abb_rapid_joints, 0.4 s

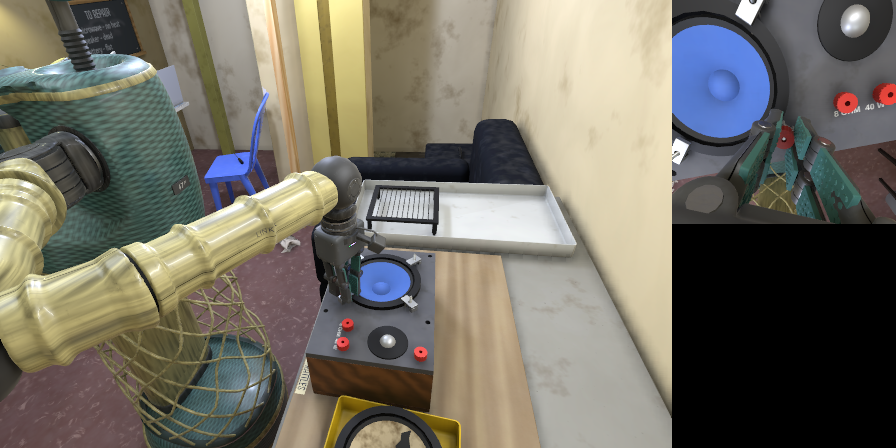R joints 97 47 82 115 -86 -86 91, 663 -150 1034, 0 1 -100, -41 -91 0, 15. Torso joints 709. Base. Camera 854 -664 1551, -30 78 -56, 95 31 -8
MoveAbsJ [97.2,47.3,82.2,115.3,-86.4,-85.5,91.5], vmax, fine, tool0;
g_MoveTo 15.3;
Set_torso [709.1];
Set_base [0.0,0.0,0.0];

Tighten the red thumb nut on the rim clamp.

MoveAbsJ [93.0,47.3,87.7,115.2,-87.9,-89.4,138.6], vmax, fine, tool0;
g_MoveTo 0.0;
Set_torso [706.6];
